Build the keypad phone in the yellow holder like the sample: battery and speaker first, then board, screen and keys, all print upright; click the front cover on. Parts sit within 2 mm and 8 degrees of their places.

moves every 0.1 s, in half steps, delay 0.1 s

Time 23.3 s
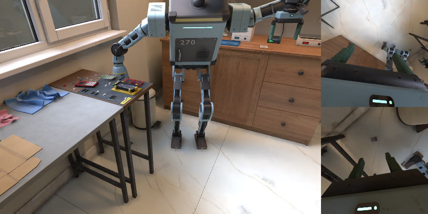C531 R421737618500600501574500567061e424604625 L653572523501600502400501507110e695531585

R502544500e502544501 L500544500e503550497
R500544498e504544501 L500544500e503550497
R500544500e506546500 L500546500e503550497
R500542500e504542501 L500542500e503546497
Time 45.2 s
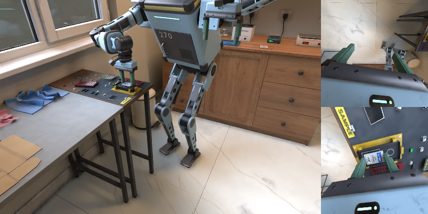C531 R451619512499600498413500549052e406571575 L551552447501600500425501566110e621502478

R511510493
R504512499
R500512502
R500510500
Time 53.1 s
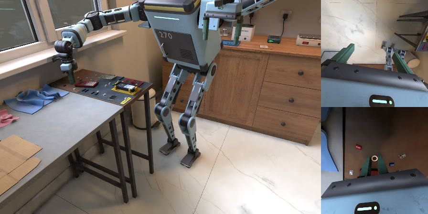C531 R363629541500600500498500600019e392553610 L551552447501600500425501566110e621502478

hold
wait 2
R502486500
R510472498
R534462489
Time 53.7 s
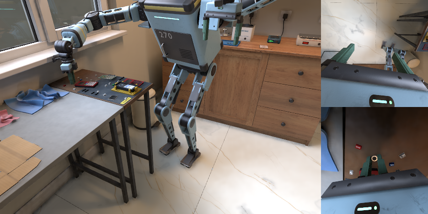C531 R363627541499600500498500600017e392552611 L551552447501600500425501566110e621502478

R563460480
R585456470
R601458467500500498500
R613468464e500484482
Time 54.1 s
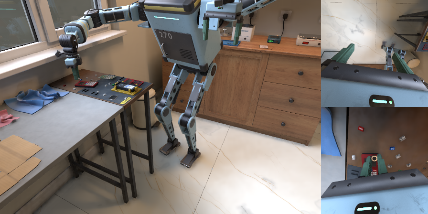C531 R375620537499600500498500600017e391550612 L551552447501600500425501566110e621502478

R617482465
R618492462
R618498462
R618500462
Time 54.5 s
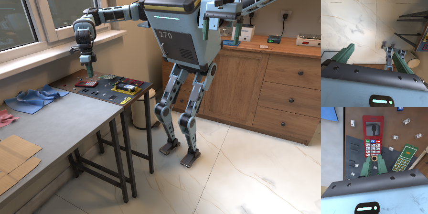C531 R400615530499600499498501600017e391548606 L551552447501600500425501566110e621502478

R617500465e511502435
R617500465
R613502464
R594508470
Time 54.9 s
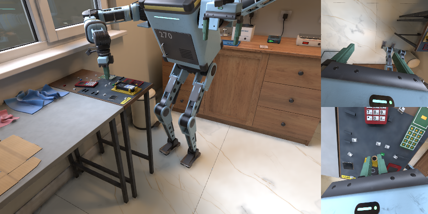C531 R425615522499600500498500600017e394549592 L551552447501600500425501566110e621502478

R567514479
R536518489
R514520497
R502516500
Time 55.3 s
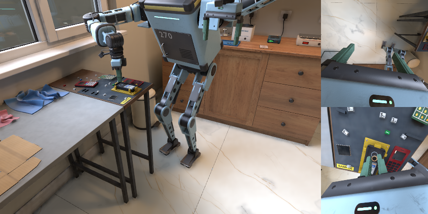C531 R440618517500600500498500600017e398552581 L551552447501600500425501566110e621502478

R500512500
hold
hold
hold
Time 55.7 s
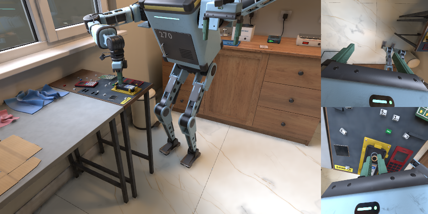C531 R440620517500600500498500600017e398554581 L551552447501600500425501566110e621502478

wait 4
R498506500
R498512500
R500514502
R500512500
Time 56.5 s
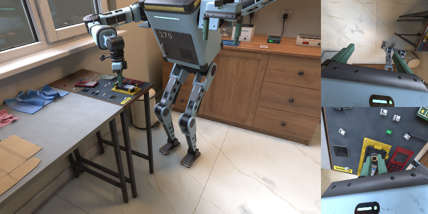C531 R440622518500600500498500600017e398554581 L551552447501600500425501566110e621502478

R500508500
R500506500
hold
hold
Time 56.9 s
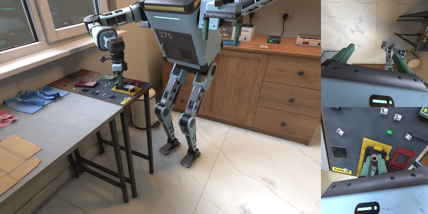C531 R440623518500600499498501600017e398555581 L551552447501600500425501566110e621502478

hold
R500500500500500500504
hold
hold
hold
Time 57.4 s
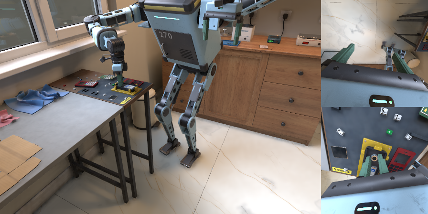C531 R440623518500600499498501600021e398555581 L551552447501600500425501566110e621502478

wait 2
R500488500
R497476503500502500500
R484468520500508498500
R469470543497516497540e477478557
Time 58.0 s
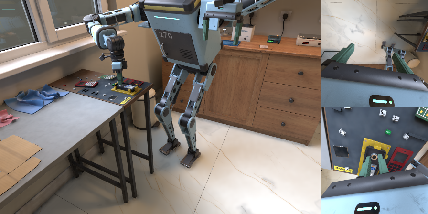C531 R440620518500600499499501600021e398554582 L551552447501600500425501566110e621502478

R453480567497526495540e471482590
R441492585499534494531e471490616
R435500595498538492500e481496629
R435504595498540492500e492496632
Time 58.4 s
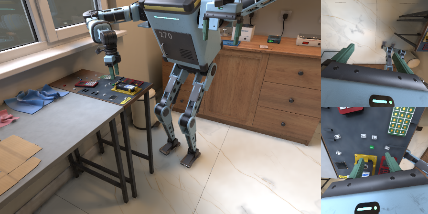C531 R429617533503600497520502598062e392551600 L551552447501600500425500566110e621502478

R438514592498538492500e503498627
R443524584498534492500e512498613
R453530567500526494500
R466526548501516496500
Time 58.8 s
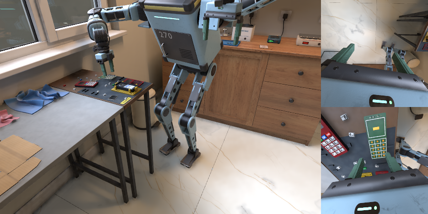C531 R416620552508599493545502589062e392550627 L551552447501600500425500566110e621502478

R482520527501508498500
R491518513500504500500
R495514505
R499508502
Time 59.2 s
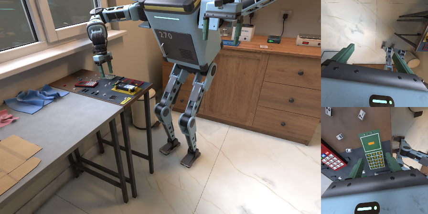C531 R413625557509599493550501587062e394551635 L551552447501600500425500566110e621502478

hold
hold
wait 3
R500508498502500500500
R500514498
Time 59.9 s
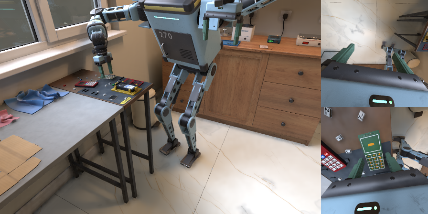C531 R412625557509599493550501587062e394551635 L551552447501600500425501566110e621502478

R500514500502500500500
R500508500
R500504500
R500502500
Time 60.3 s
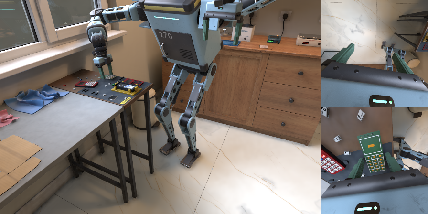C531 R412628557510599494550500587062e394552634 L551552447501600500425501566110e621502478

hold
hold
R500500500500500500497
hold
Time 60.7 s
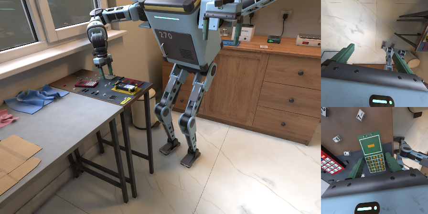C531 R412628557509599494550500587061e394552634 L551552447501600500425501566110e621502478

R500500500500500500497
hold
R500500500500500500497
hold
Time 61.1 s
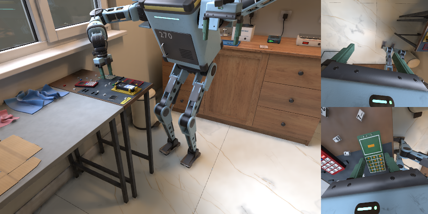C531 R412628557509599494550500587054e394552633 L551552447501600500425501566110e621502478

R500500500500500500497
hold
R500500500500500500497
hold
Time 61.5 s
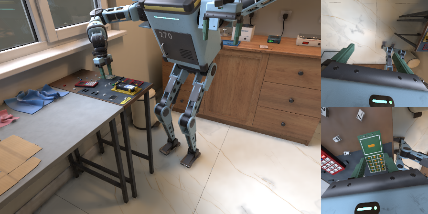C531 R412628557510599494550500587051e394552633 L551552447501600500425501566110e621502478

hold
R501486498
R506470492
R520456472500500502500
